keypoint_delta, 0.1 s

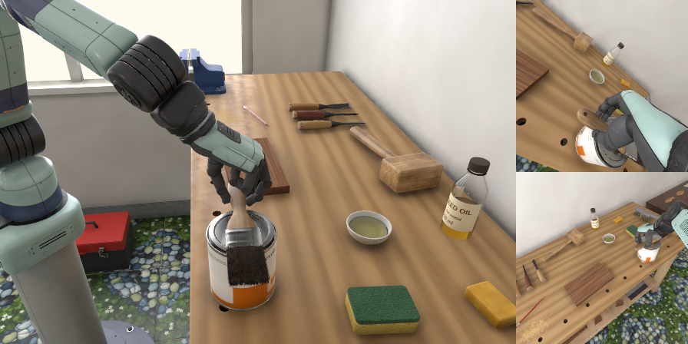R -29 368 517, -1 100 0, 99 1 10, 21, tips 16 28 124, 25 65 125, 7 64 126, -10 43 56, -22 42 51. Camera 510, 0 53 85, 100 -1 0

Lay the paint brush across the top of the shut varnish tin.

R500505500514500501485500498t504536485i497482494m498482492r500499501l500500500
